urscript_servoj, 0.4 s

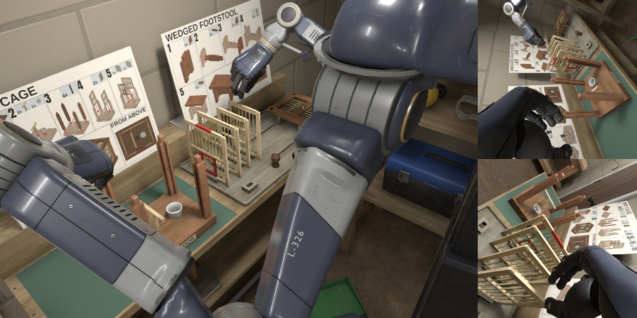R joints 45 32 -34 91 56 -88 -85, 530 -239 232, 42 -5 -91, 19 98 3, 18, tips 15 30 124, 24 63 125, 6 63 125, -10 40 66, -22 39 59. L joints 82 60 -56 93 98 -92 -96, 456 371 356, 55 1 -84, -1 100 0, 34, tips 15 -22 124, 21 -71 126, 4 -71 126, -13 -72 122, -28 -74 109. Torso joints 755. Base. Camera -2 603 751, 44 -66 -61, -85 -52 -5
servoj([0.7908, 0.5569, -0.5953, 1.5810, 0.9797, -1.5388, -1.4898]) # right
rq_move(207) # right
set_thumb([0.015, 0.030, 0.124]) # right
set_index([0.024, 0.063, 0.125]) # right
set_middle([0.006, 0.063, 0.125]) # right
set_ring([-0.010, 0.040, 0.066]) # right
set_little([-0.022, 0.039, 0.059]) # right
servoj([1.4323, 1.0554, -0.9820, 1.6172, 1.7026, -1.5976, -1.6842]) # left
rq_move(163) # left
set_thumb([0.015, -0.022, 0.124]) # left
set_index([0.021, -0.071, 0.126]) # left
set_middle([0.004, -0.071, 0.126]) # left
set_ring([-0.013, -0.072, 0.122]) # left
set_little([-0.028, -0.074, 0.109]) # left
set_torso([0.755])
set_base([0.000, 0.000, 0.0000])

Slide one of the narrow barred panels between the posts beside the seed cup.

servoj([0.8007, 0.4785, -0.6083, 1.5277, 0.9463, -1.4651, -1.5861]) # right
rq_move(208) # right
set_index([0.024, 0.064, 0.126]) # right
set_ring([-0.010, 0.041, 0.066]) # right
set_little([-0.021, 0.040, 0.060]) # right
rq_move(162) # left
set_middle([0.004, -0.072, 0.126]) # left
